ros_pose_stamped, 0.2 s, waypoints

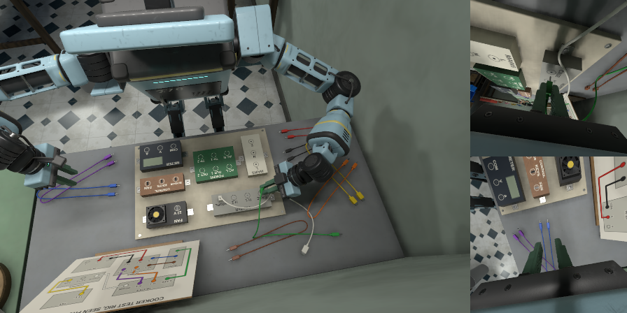R 400 -358 224, 0 18 -98, 100 0 1, 25. L 490 226 86, 0 -70 -71, 100 0 0, 11. Base. Camera 719 82 932, -40 7 -91, 16 99 0
right_pose: {position: {x: 0.4003, y: -0.3582, z: 0.2239}, orientation: {x: -0.703, y: -0.706, z: -0.064, w: 0.061}}
right_gripper: {position: 0.0254}
left_pose: {position: {x: 0.4899, y: 0.2259, z: 0.0862}, orientation: {x: 0.654, y: 0.654, z: -0.268, w: 0.271}}
left_gripper: {position: 0.0109}
base: {forward: 0.0000, left: 0.0000, turn_left: 0.000}

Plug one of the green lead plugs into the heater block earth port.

left_pose: {position: {x: 0.4903, y: 0.2269, z: 0.0821}, orientation: {x: 0.653, y: 0.654, z: -0.270, w: 0.272}}
left_gripper: {position: 0.0000}
base: {forward: 0.0001, left: -0.0001, turn_left: 0.000}
